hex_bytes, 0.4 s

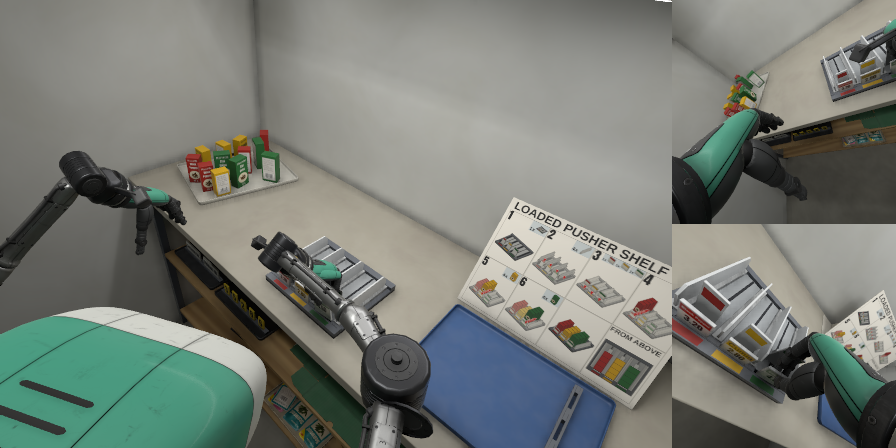R 8 700 635, 15 98 -13, 70 -1 71, 0, tips 15 37 124, 24 52 125, 7 52 125, -10 43 56, -22 42 51. L -345 544 660, 0 100 0, -42 0 -91, 96, tips 15 12 123, 21 -106 124, 4 -106 125, -13 -107 122, -28 -104 102. Base. Camera 772, 4 60 80, 100 -6 0

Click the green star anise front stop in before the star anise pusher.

8007FE810800800800FFF800800800800800800800800800800800800800800800800800800800800800000800800800800800800800800800800800800800800800800800800
